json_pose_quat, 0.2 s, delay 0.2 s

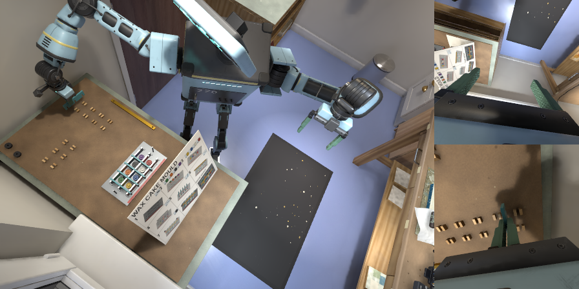R 133 -700 911, 1 0 -100, -53 -85 -1, 5. L 402 324 1280, 29 -17 -94, 51 86 1, 110. Base. Camera 767 -157 1974, -40 16 -90, -1 98 18
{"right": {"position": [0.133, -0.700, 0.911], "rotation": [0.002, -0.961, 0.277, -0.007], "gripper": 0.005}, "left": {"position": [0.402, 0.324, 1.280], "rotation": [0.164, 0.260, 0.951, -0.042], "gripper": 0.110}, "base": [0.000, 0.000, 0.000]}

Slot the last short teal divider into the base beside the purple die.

{"right": {"position": [0.133, -0.699, 0.912], "rotation": [0.001, -0.961, 0.277, -0.006], "gripper": 0.000}, "left": {"position": [0.402, 0.325, 1.279], "rotation": [0.164, 0.260, 0.951, -0.043]}, "base": [0.034, 0.055, 0.000]}
